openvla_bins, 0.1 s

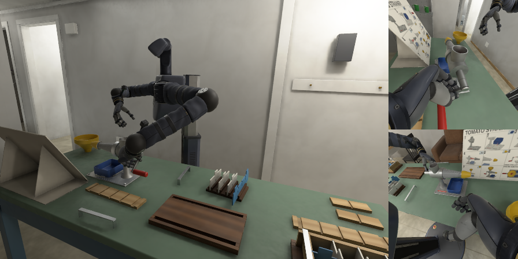R -407 -54 1234, 68 73 11, -37 47 -80, 66, tips 15 6 124, 21 88 126, 4 88 125, -12 88 122, -27 88 110. L -260 131 899, 21 53 82, 95 8 -29, 3, tips 12 -31 124, 20 -48 124, 3 -50 124, -12 -52 122, -28 -49 110. Base. Camera 487, 3 -97 -25

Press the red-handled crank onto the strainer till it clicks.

128 128 128 128 128 128 177 128 128 128 128 128 128 128 128 128 128 128 128 128 128 128 130 128 127 129 130 131 0 128 129 128 128 129 128 128 128 128 128 128 128 128 128 128 128 128 128
